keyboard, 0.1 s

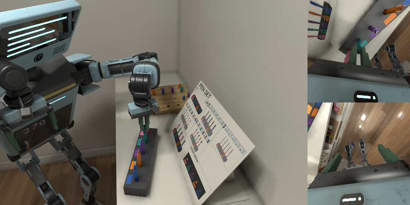R -386 424 487, 0 100 0, -62 0 -79, 110. L -61 555 671, 0 100 0, -93 -1 -37, 12. Base. Camera 1489, -2 54 84, 100 4 0

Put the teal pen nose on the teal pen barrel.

L> q7 z15
